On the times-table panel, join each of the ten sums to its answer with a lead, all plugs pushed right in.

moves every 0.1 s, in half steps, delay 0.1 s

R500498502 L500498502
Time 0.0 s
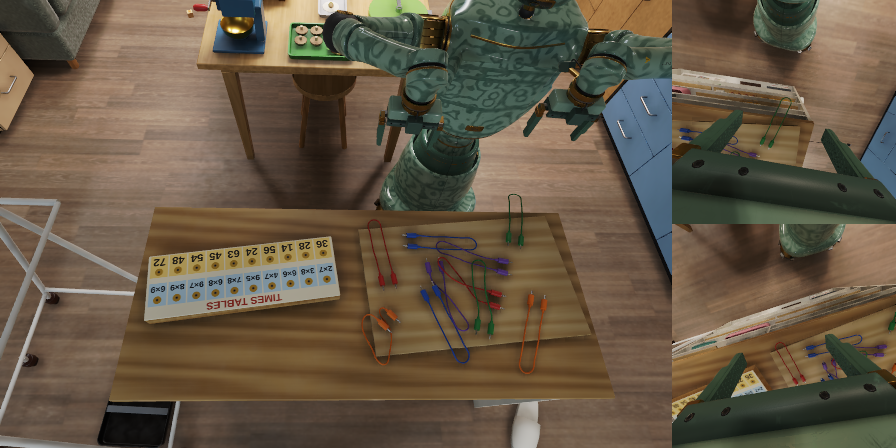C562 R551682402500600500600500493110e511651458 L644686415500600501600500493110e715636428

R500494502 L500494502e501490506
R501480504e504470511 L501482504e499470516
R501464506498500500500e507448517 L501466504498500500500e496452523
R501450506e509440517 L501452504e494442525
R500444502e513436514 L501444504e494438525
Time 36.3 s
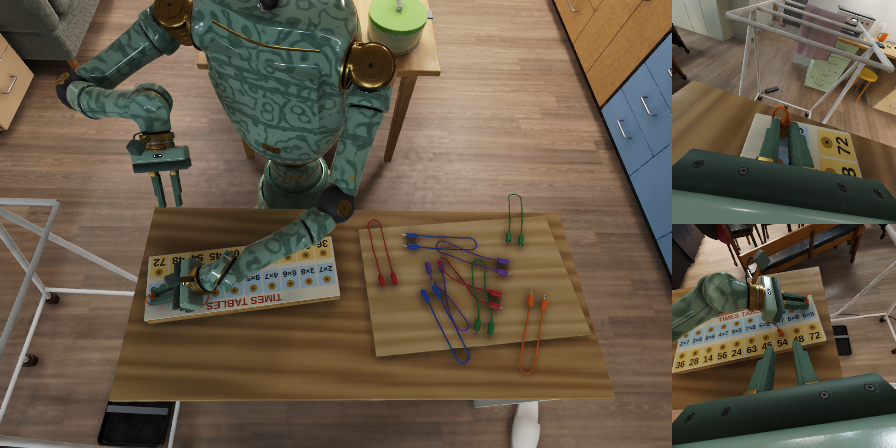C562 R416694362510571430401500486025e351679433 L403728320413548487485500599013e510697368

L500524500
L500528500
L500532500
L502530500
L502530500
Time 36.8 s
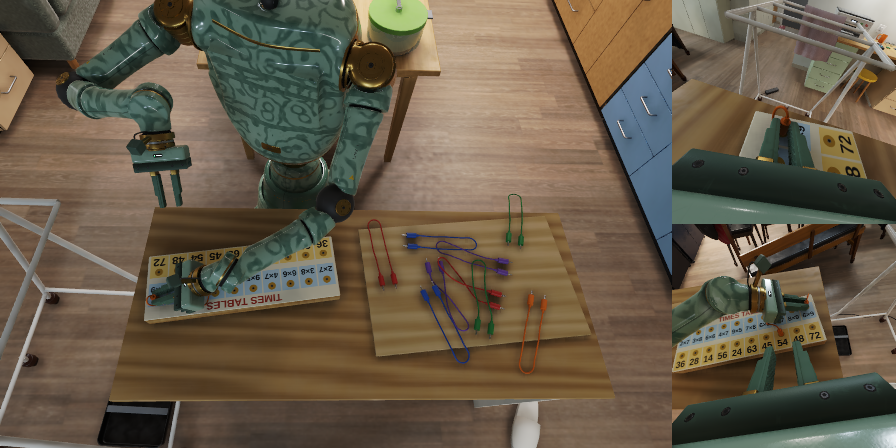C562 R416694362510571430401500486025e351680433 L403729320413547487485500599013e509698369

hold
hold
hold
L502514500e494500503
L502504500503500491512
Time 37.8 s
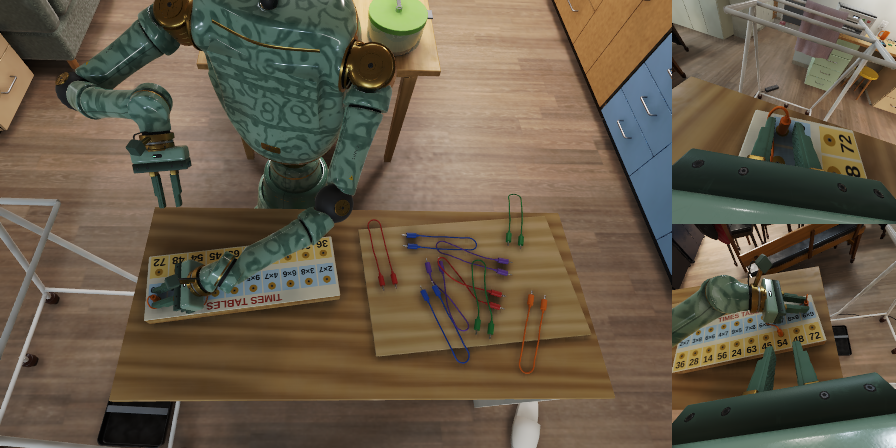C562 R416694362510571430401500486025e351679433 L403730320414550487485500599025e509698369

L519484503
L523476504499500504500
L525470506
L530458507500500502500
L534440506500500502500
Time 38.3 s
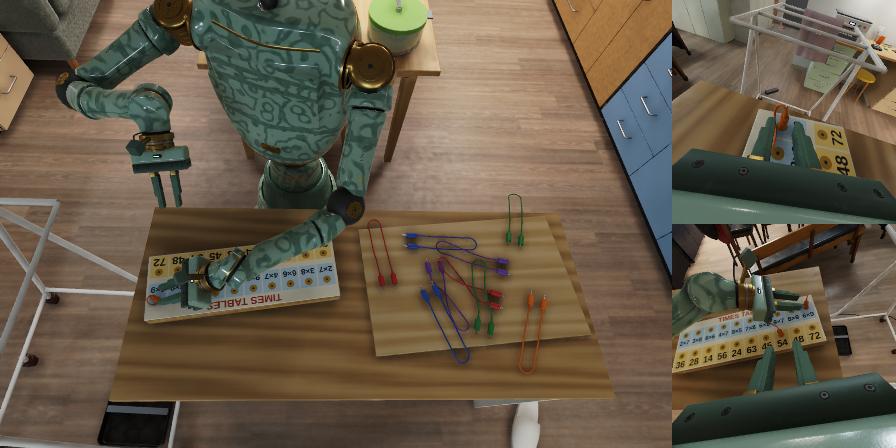C562 R416694362510571430401500486025e351679433 L410722320413547487485500599025e518699367

L542418507500500500500
L554408506501498492500
L582420505505494473500
L611442506510490453500
L627464505514486441500
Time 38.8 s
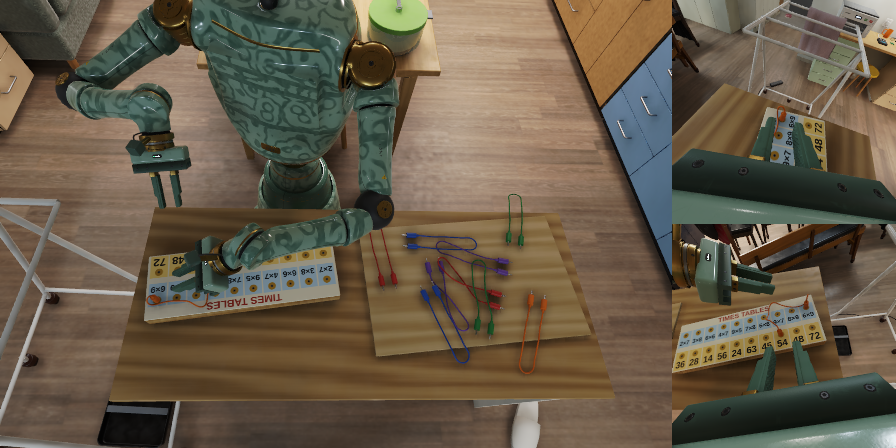C562 R416694362510571430401500486025e351679433 L430702322424564484480500598025e535685358

L633480504517484436500
L635490502520482433500
L637496504524482433500
L641498503527478436500
L647500504527472438500e520434498
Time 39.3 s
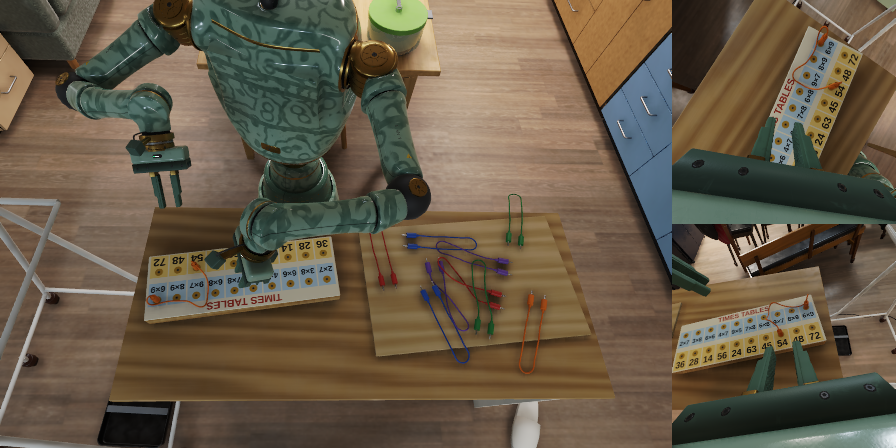C562 R416694362510571430401500486025e351679433 L467699322477597491463499593025e546659353

L647502504528466444500
L643504505528462452500
L643506503528456462500
L643508503527450469500
L639510503524446475500
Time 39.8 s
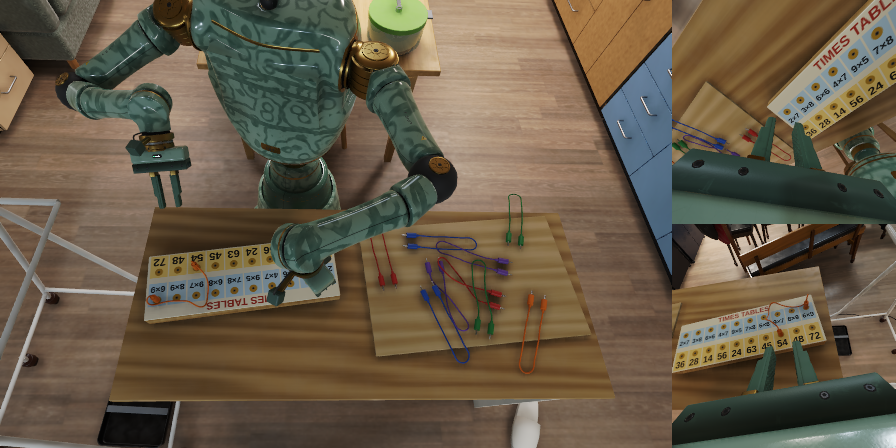C562 R416694362510571430401500486025e351679433 L506701323516597517430499571025e557650356

R498498498 L633510504521444482500
R488498490504500501500 L633510504520440488500
R478498478508500501500 L629512503517436493500
R465496464511498502500 L627516504513434496500
R457496455513498502500 L622520502511438496500
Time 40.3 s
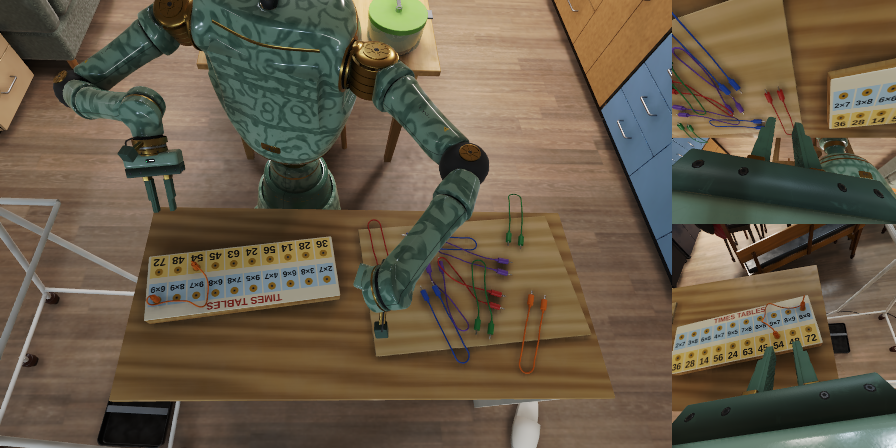C562 R411693357510575434401500485025e350677433 L542705324507591541402499520025e573650365

R455496453514500501500 L616524503512440498500
R455496455517500503500 L606530503512444500500
R463496464513500502500 L582538503508458501500
R471496473509500503500 L560546503506470499500
R483498487 L531550501502484500500
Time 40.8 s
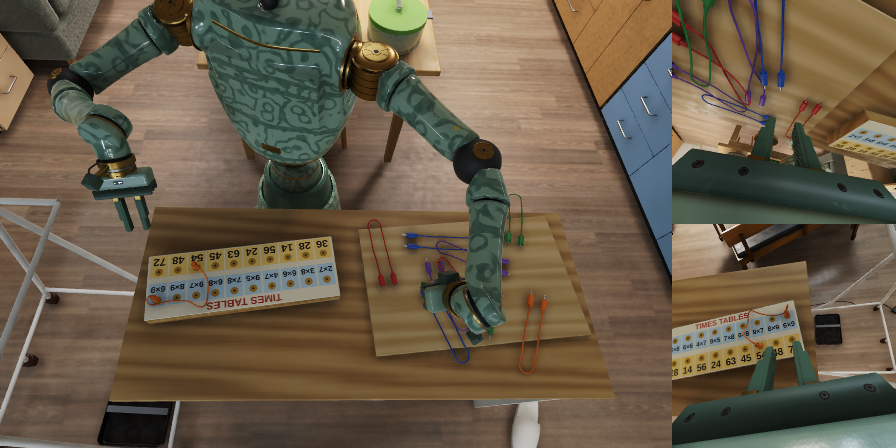C562 R401693346509583444401500485025e352672428 L568714324486586549404500474025e579656369

L510552500
L502544502
L500532500
L498516500
L498504500
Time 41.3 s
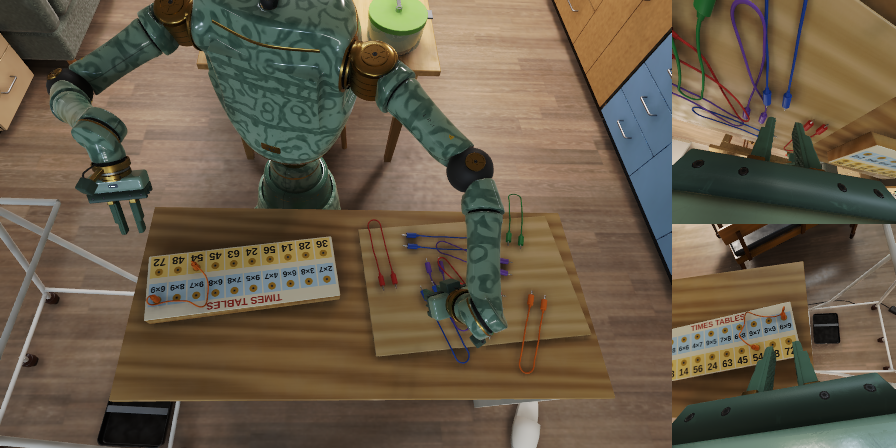C562 R400693345508583444401500485025e352672428 L569725324485586548404499472025e577661368

hold
hold
L500514502500494498500
L501532506500490498500
L499546506500490500500
L499550506500490500500
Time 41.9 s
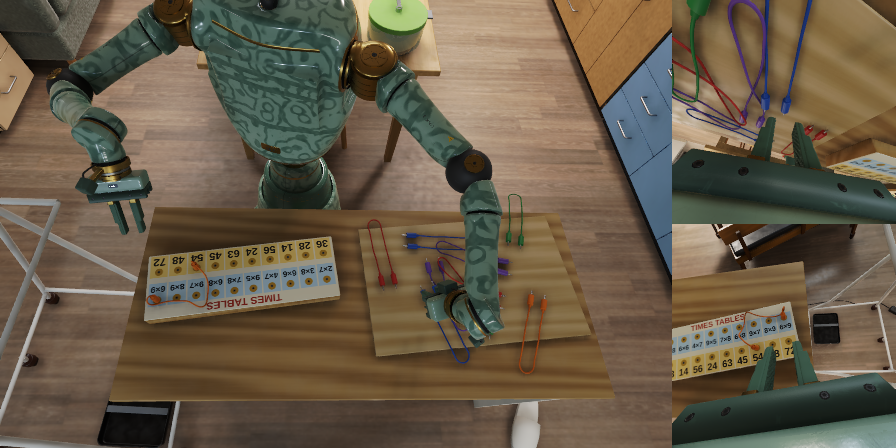C562 R400693345508583444401500485025e352672428 L569730325484587547406500467025e577664369

L501542504
L500528502
L500514500
L500504500500500500475
hold
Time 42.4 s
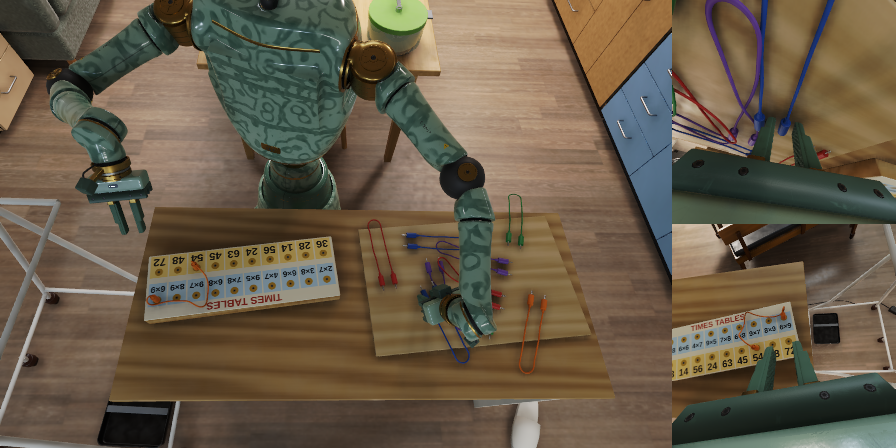C562 R400693345508583444401500485025e352672428 L569738325482586547407500464025e575668368

hold
hold
hold
hold
R500498500500500500520 L500496502
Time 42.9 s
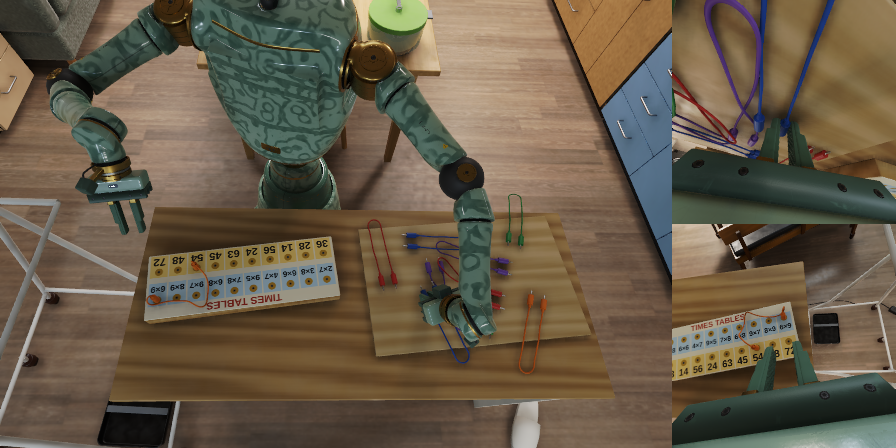C562 R400693345508583444401500485025e352672428 L569738325482586547407500464013e575668368

L500486502
L500472500
R500500502 L500448500498500498500
L500424502493502497500
L498398502487506496500
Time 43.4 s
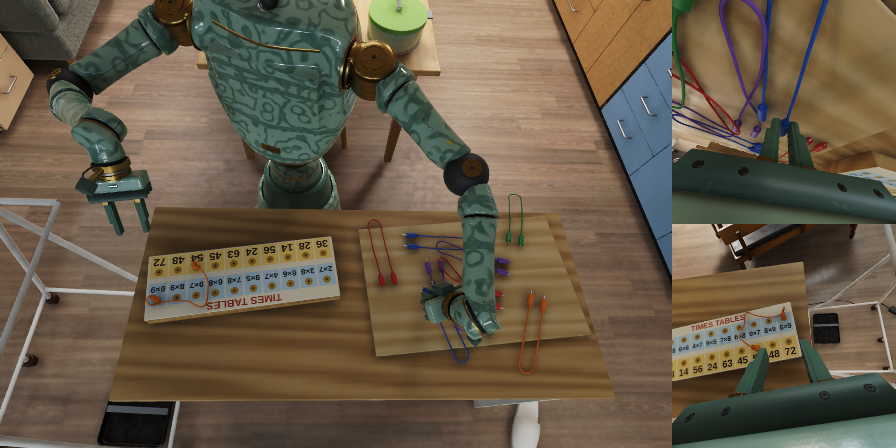C562 R400693345508583444401500485045e352672428 L569729325483587546407501464013e581662371

L498382502483508495500
L498374502474512490500
L498374500465516488500
R500498502 L491372496457518489500
L480374489451520489500
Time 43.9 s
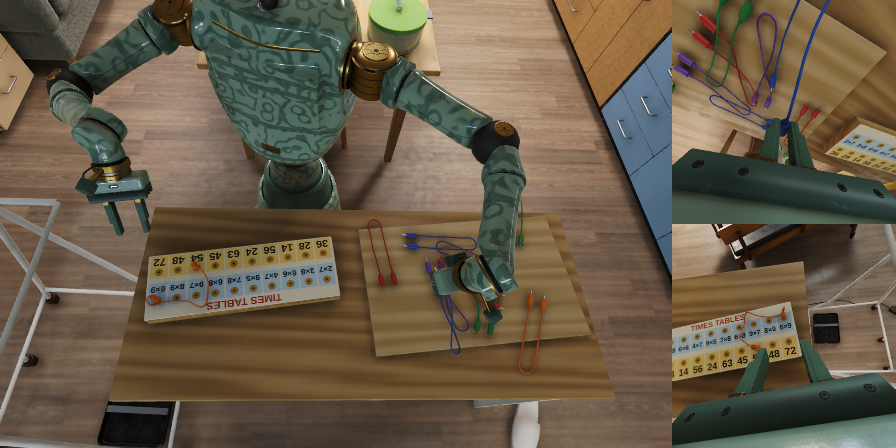C562 R400693345508583444401500485045e352672428 L568697325494597522403500475013e592650383

L468374481449522489500
L457374473448522493500
L441372464446522495500
L428372460446522495500
L413374457447522497500
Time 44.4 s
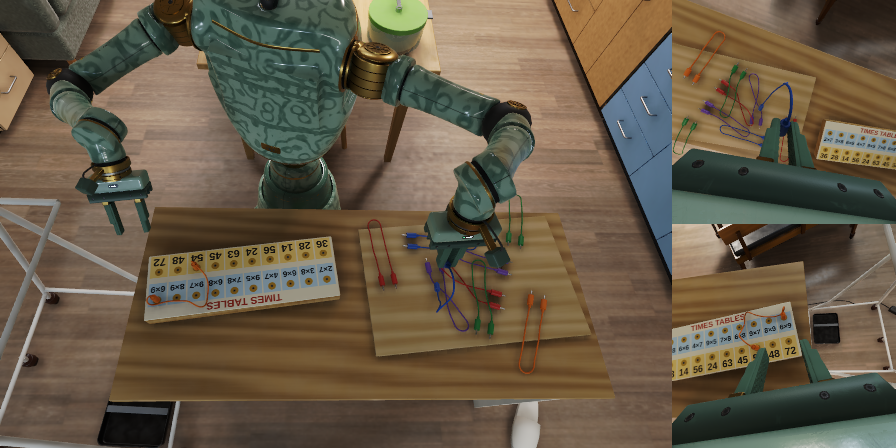C562 R400693345508583444401500485045e352672428 L556661318501596473400500495013e592643384

L400378453445524502500
L388392451446524504500
L380410453446522506500
L372438458451522509500
L370462465457524510500
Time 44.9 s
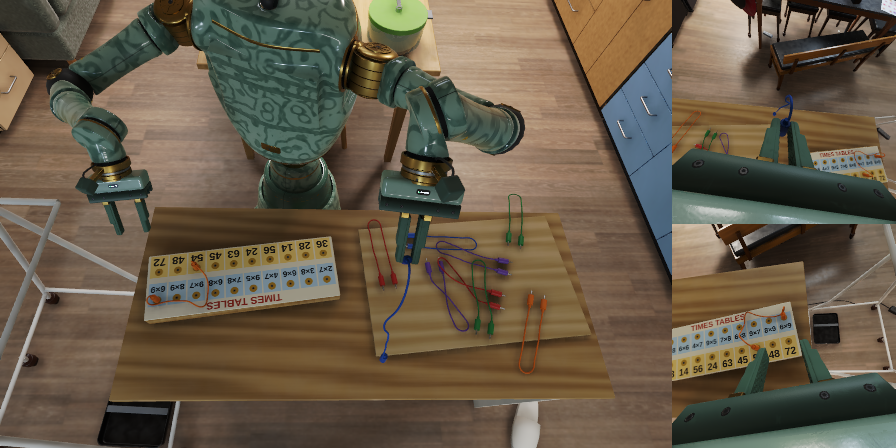C562 R400693345508583444401500485045e352672428 L530634307492574434401501514013e583638375

L371484473465524508500
L370496479475524509500
L370502487485524507500
L369504493492524503500
L366504500496524501500
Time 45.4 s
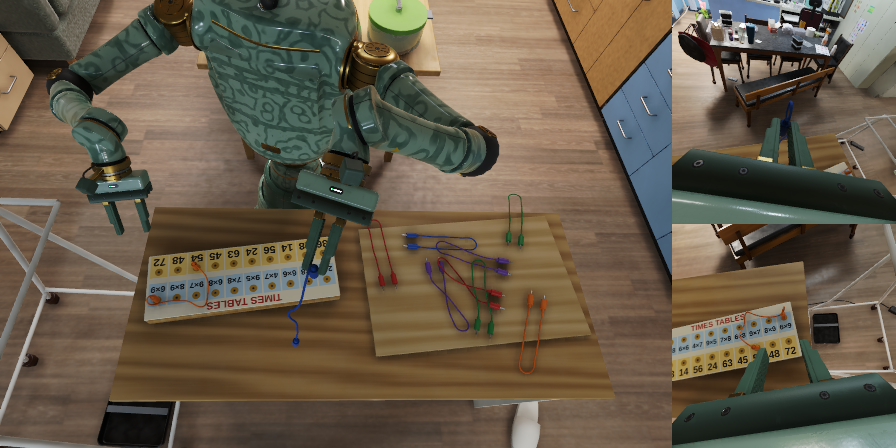C562 R400693345508583444401500485045e352672428 L491629300468551420407500537013e565640361

R502500500 L367504506500522500500
R509506494493500497500 L374504513500522502500
R516512487485500497500e509534504 L381502517500524502500
R527518481477500498500 L390504520500524500500
R534524476471500497500 L396504521500522500500
